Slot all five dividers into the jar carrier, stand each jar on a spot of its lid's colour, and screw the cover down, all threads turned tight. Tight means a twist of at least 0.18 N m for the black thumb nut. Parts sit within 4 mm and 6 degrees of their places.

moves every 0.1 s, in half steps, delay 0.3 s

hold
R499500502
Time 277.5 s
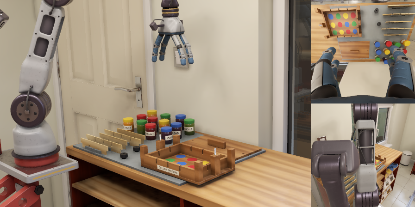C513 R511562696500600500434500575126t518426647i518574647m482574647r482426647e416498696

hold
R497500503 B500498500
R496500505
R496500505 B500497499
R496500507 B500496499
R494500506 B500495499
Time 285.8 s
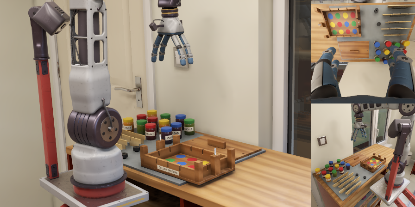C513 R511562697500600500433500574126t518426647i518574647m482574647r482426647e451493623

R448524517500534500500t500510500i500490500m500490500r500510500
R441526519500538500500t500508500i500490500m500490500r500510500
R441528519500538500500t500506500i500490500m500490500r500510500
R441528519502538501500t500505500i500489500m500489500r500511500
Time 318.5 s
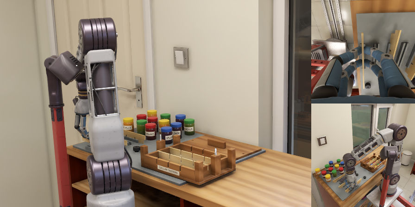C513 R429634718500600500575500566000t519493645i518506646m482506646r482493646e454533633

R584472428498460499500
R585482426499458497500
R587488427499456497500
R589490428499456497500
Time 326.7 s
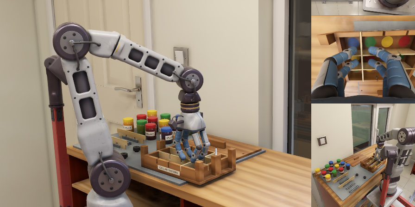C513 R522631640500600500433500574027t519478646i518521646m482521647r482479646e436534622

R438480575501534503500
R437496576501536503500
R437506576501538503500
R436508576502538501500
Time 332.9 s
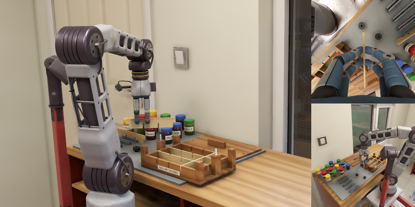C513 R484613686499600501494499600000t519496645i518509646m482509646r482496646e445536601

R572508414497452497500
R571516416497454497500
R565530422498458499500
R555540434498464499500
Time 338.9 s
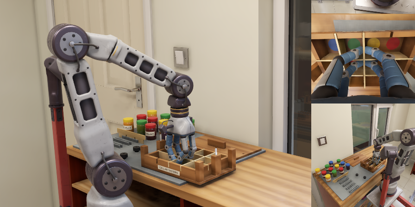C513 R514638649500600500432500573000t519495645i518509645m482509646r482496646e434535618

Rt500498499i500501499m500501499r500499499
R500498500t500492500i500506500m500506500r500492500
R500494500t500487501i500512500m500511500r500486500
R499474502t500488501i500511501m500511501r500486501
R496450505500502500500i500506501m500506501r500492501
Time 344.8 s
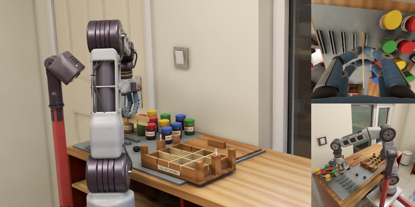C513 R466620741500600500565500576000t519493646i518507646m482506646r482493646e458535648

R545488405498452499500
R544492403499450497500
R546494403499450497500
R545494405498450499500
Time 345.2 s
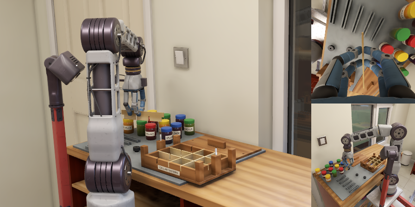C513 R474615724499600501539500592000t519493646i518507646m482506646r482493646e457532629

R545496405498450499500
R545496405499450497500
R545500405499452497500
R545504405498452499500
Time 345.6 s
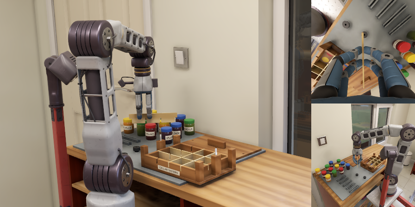C513 R485613700499600501499499600000t519493646i518507646m482506646r482493646e451533613

R545512405496450499500
R544520409497452497500
R541532419499458497500
R534540433498466499500
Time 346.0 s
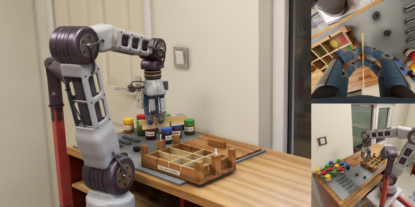C513 R495613680499600501463499593000t519493646i518507646m482506646r482493646e439536603

R523544455498476499500
R515544473499486497500
R506534487
R502522494498498499500
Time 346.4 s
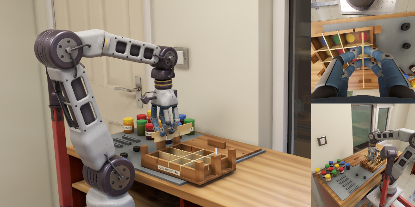C513 R502618664499600501439499579000t519493646i518507646m482506646r482493646e429538606

R502510501
hold
hold
hold
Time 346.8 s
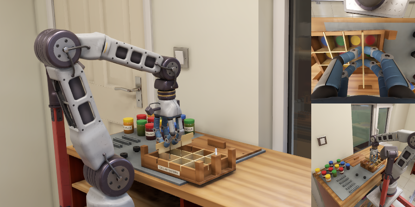C513 R504626659500600501432499573000t519493646i518507646m482506646r482493646e428538608

hold
R499502497
R499506497497500501500
R501510498497498503500
R501512498497498503500
R500512500
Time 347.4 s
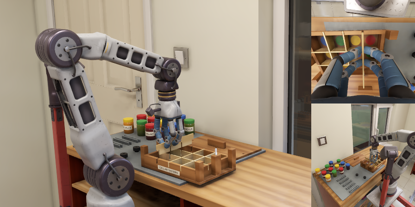C513 R505627659500600500431500573000t519493646i518507646m482506646r482493646e429538608

R501508503
R503504503
R503504503
R503502503
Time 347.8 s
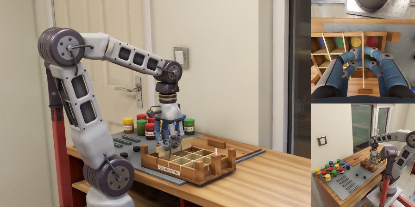C513 R504629658498600498431500572000t519493646i518507646m482506646r482493646e431537609

R502504501503500499500
R502508501503500497500
R500508500503500497500
R498506499
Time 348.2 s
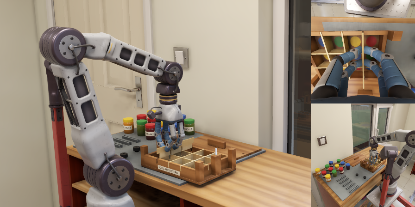C513 R505630659498600498431500572000t519493646i518507646m482506646r482493646e432536610

R498504499
hold
hold
Rt499526483i500461471r500538474
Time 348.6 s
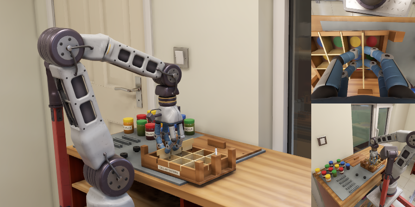C513 R505631659500600500431500572000t519493646i518507646m482506646r482493646e430537609

R500504500
R500508500
R500512500
R500512500
R500508500
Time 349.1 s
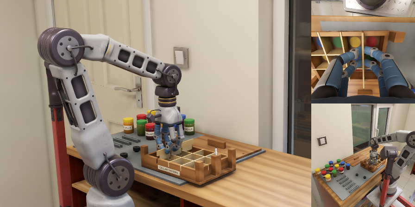C513 R505632659500600500431500572000t518493646i518507646m482506646r482493646e431537609

R497504501
R497504503
R497504503
R497504501
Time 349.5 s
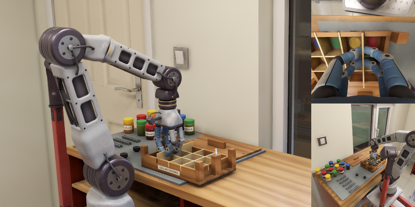C513 R505634659500600500431500572000t518493646i518507646m482506646r482493646e431537610

R500506500
hold
hold
R500500500
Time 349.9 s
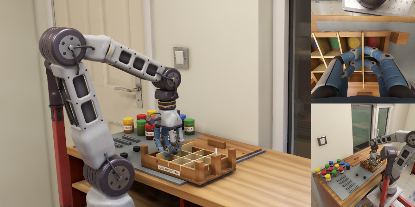C513 R504634659500600500431500572000t518493646i518506646m482506646r482493646e432537609

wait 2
R500504500
R500508500
R500512500
R501512498
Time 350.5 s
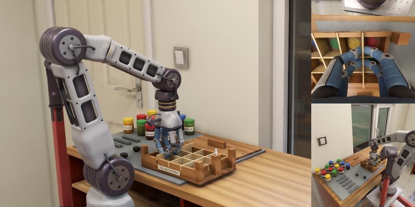C513 R504635659500600500431500572000t518493646i518507646m482506646r482493646e432536610

R501512498
R500510500
R500508500
hold
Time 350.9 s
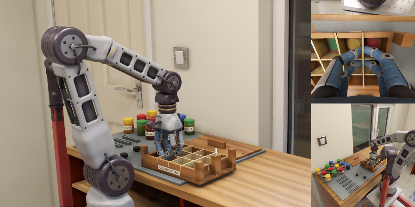C513 R505638659500600500431500572000t518493646i518507646m482506646r482493646e433536610

hold
R500504500t500515492i500476486m500476487r500523488
R500502500t500501499i500497499m500497499r500503499
Rt500499500i500501500m500501500r500500501
R500502500r500500499
Rt500500499r500500499
Rt500499499i500500499m500500499r500500499
R500498500t500496500i500503500m500504500r500496500
R500492500t500491501i500509500m500510500r500491500
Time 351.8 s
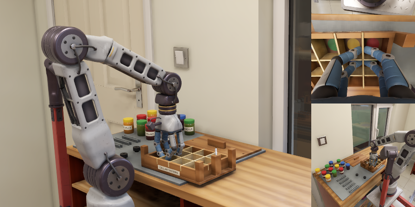C513 R505638659500600500431500572001t518491646i518509646m482508647r482491647e433536611

R500472500t500488501i500512500m500513500r500488500
R501448503t500488500i500513500m500513500r500488500
R502424513t500489500i500512500m500512500r500489500
R507412530501500498500t500489500i500511500m500511500r500489500
R514426559t500491500i500510500m500510500r500490500
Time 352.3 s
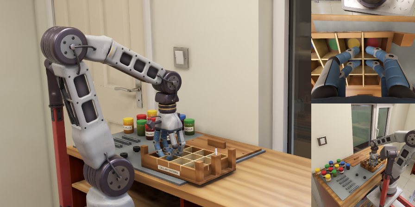C513 R505636659500600500431500572018t518482646i518516646m482517646r482483646e432536610

R520452586503500499500
R524474602503500499500
R523486604503500497500
R524498607505500497500
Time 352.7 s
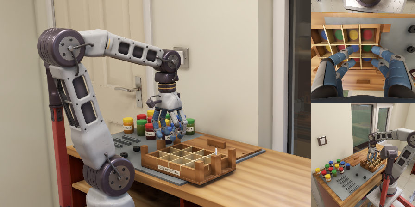C513 R506619665501600500431501572045t518468646i518530646m482530646r482470646e433537608

R526504607
R526508607505500497500
R526508607
R524508607505502497500
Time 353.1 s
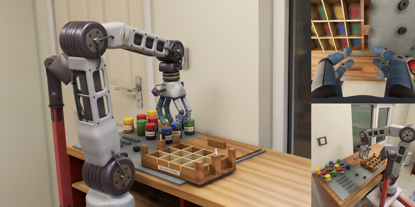C513 R511615688503600502431501572051t518466646i518533646m482534646r482467646e448533617

R524510607505502497500
R525508605506500496500
R527510605
R525510605503500497500
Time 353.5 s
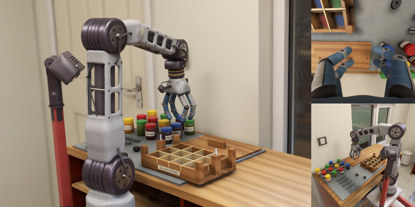C513 R517617711504600504431500573051t518466646i518533646m482534646r482467646e461533633

R525512605503500497500
R521514597505500497500
R520522586505500497500
R515528566
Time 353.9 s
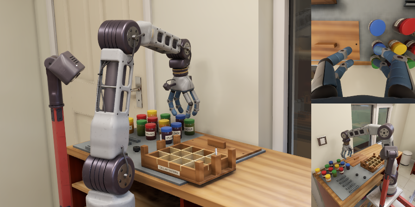C513 R522619733507600505431501573051t518466646i518533646m482534646r482467646e470536650

R511534545
R505528523503500499500
R503520509
hold
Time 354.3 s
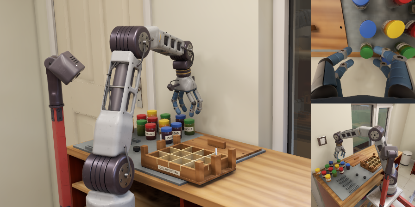C513 R527624752508599507431500573051t518466646i518533646m482534646r482467646e477542665

hold
hold
hold
hold
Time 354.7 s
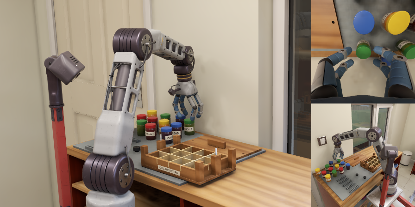C513 R528628755509599508431500573051t518466646i518533646m482534646r482467646e478544668

R499512502t500503500i500497500m500497500r500503500
R499524502t500505500i500496500m500495500r500505500
R499528502i500496500
R500524500t500504500i500496500m500495500r500505500
R499516502t500505500i500496500m500495500r500505500
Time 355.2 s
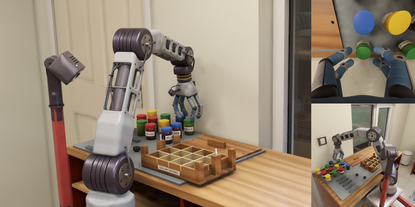C513 R527630755509599509431500573049t518468646i518532646m482533646r482468646e478544668

R500510500i500496500m500495500r500505500
Rt500504500i500496500m500495500r500504500
Rt500504500i500496500m500495500r500504500
Rt500504500i500496500m500495500r500504500
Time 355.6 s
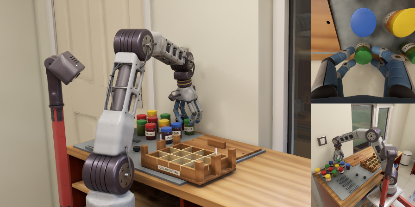C513 R527634755509599509431500573038t518474646i518527646m482526646r482474646e479544670

Rt500504500i500496500m500500501r500504500
Rt500502500i500496500m500501500r500499500
Rt500499500i500499500r500499500
Rt500505498i500493498m500490497r500508498
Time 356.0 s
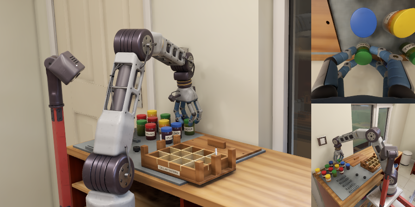C513 R527634755509599509431500573029t518478646i518523646m482523647r482477647e479544670

Rt500510497i500488496m500484495r500515496
Ri500488496
Rt500509497i500488496r500513495
Rm500486495
Ri500487496r500513495
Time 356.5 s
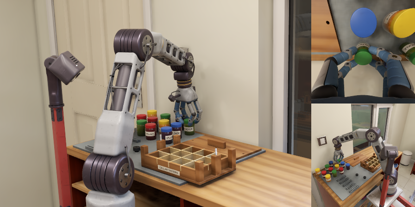C513 R527634755509599509431500573026t519479646i518521646m482522646r482479646e479544670

Rm500485495
R500498500
R500484500t500509497i500486495r500514495
R500464500m500484495
R499436491t499510497r500515495
R498414480t499511496i500484494m500483494r500516494
R494416454t499512495i500482493m500481493r500518493
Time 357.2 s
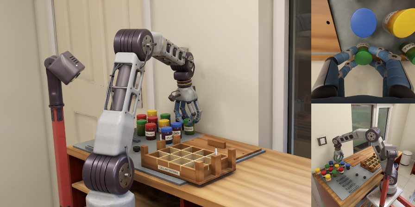C513 R527633755509599508431500573024t519481646i518520646m482521646r482480646e479544669

R492436428
R490456406
R488472400
R488482395
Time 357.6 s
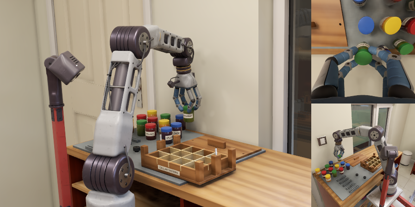C513 R527618751509599509431500573023t519481646i518520646m482521646r482480646e476541663

R488488395
R488490395497500501500
R488492395
R488494395
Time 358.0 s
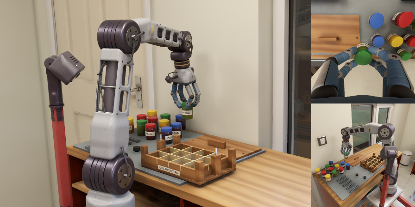C513 R525611732509599509431499573023t519481646i518520646m482521646r482480646e468535645

R488494395
R488494395
R488494395
R488494395
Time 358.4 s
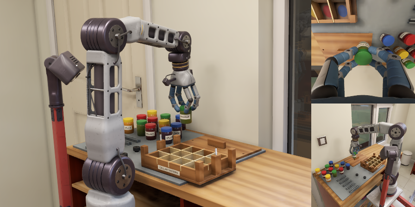C513 R522609707508599509431499573023t519481646i518520646m482521646r482480646e458532628

R490492396
R490492396
R488494393
R488494395
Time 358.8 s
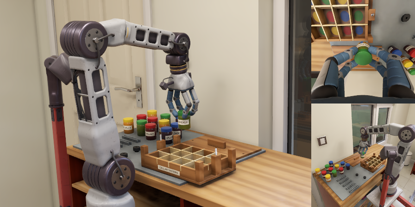C513 R519608687508599509431499573023t519481646i518520646m482521646r482480646e444534615

R490496396
R491504405496500501500
R490510415
R494518433
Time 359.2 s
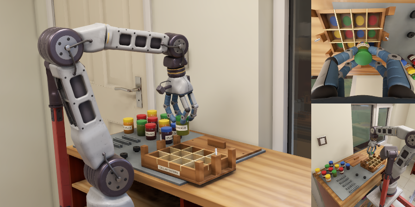C513 R516607662508599509431499573023t519481646i518520646m482521646r482480646e428537611

R496526453
R500524475
R499518489
R501510496
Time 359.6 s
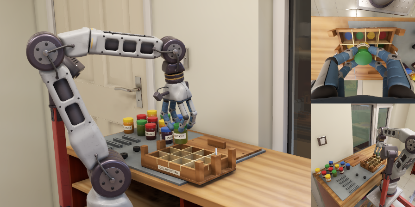C513 R514608645508599508431499572023t519481646i518520646m482521646r482480646e417540617

R501504498
hold
hold
hold
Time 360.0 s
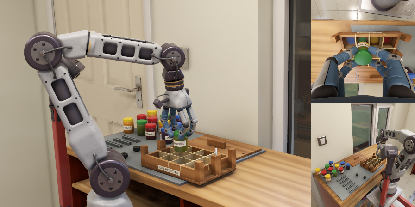C513 R514613640508599508431500572023t519481646i518520646m482521646r482480646e416540619

R502516501
R503536499
R501552498
R501558498
R500556500
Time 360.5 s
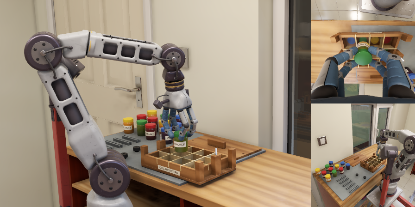C513 R514615640508599507431500573023t519481646i518520646m482521646r482480646e416540619

R500548500
R500536500
R500522500
R498510499
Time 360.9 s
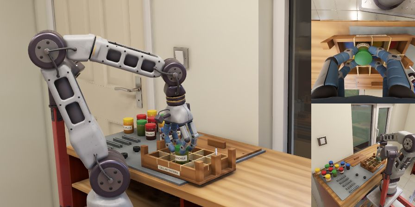C513 R514625640508599507431500573023t519481646i518520646m482521646r482480646e419539620

hold
R500502500
hold
Rt500509497i500486495m500485495r500514496
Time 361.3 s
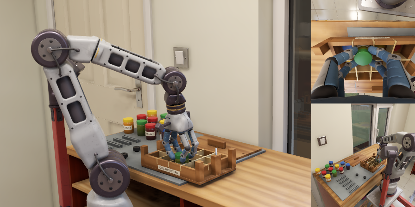C513 R514632640508599507431500573023t519481646i518520646m482520646r482480646e421539620

Rt500503499i500495499m500495499r500505499
R500500500t500499500i500501500m500501500r500499500
hold
Ri500501500
R500500500t500499500m500501500r500499500
Rt500497500i500503500m500503500r500497500
R500498500t500492500i500508500m500507500r500493500
R500492500t499487500i500513500m500511500r500488500
R499472504t500490500i500510500
R498450512r500494500
R495432536
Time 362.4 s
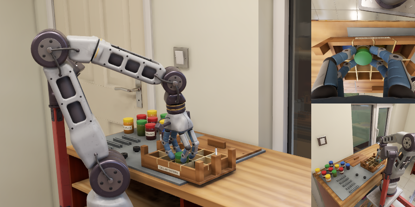C513 R514632640508599507431500573033t519476646i518525646m482525646r482475646e421539620

R490428562
R486444584
R485464598
R485482606502500501500
